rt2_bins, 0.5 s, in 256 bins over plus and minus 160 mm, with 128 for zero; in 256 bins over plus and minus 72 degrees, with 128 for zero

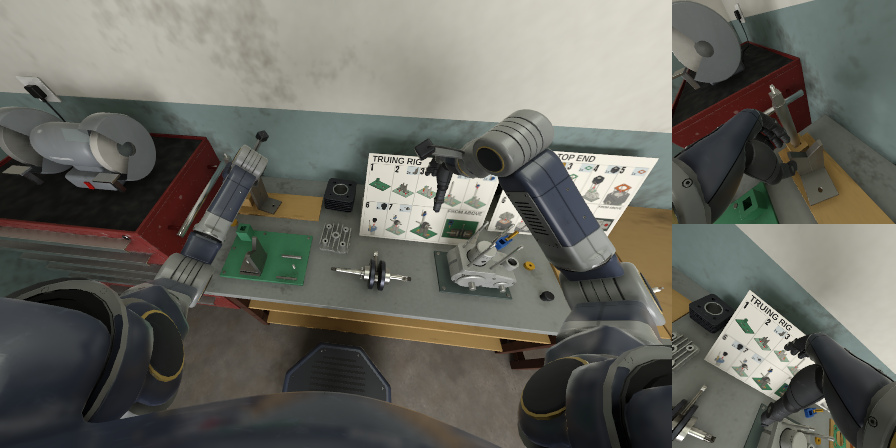R 509 -186 329, 0 0 -100, 100 0 0, 96, tips 15 -12 123, 21 106 124, 4 106 125, -13 107 122, -28 104 102. L 632 372 174, 35 -2 -94, -23 -97 -7, 29, tips 15 -25 125, 21 -68 126, 4 -69 125, -13 -70 122, -27 -71 109. Base. Camera 106 8 728, 56 6 -82, 11 -99 0

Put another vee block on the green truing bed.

0 128 128 128 128 128 128 0 128 128 128 128 128 128 128 128 128 128 128 128 128 128 128 132 128 116 128 128 128 178 128 128 128 128 128 128 128 128 128 128 128 128 128 128 128 128 128 128
